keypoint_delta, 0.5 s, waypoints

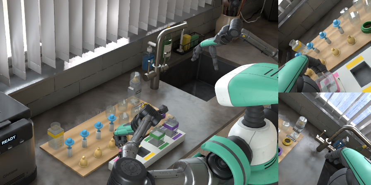R 346 877 1756, 0 100 0, -76 0 65, 96, tips 15 -12 123, 21 106 124, 4 106 125, -13 107 122, -28 104 102. L 28 1036 1331, 1 100 -5, 77 -4 -64, 43, tips 14 -16 124, 23 -74 126, 6 -74 125, -11 -43 56, -22 -42 51. Base. Camera 1131, 4 51 86, 100 -7 0

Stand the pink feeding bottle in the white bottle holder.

R500500500 L500510484503503514496496520t500502500i500499500m500499500r500500500l501500501 B500500500
